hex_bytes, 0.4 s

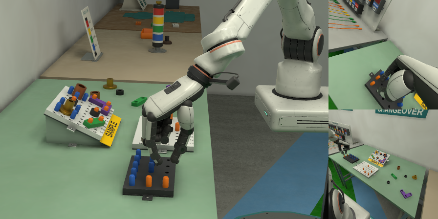R 21 505 1201, 1 100 2, -97 1 -25, 6, tips 21 47 176, 22 87 178, 9 62 105, -14 57 94, -30 55 85. Camera 591, 1 31 95, 100 -3 0

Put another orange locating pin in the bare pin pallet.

8C58498D680280972DF45800800800800800800800800800800800800800800800
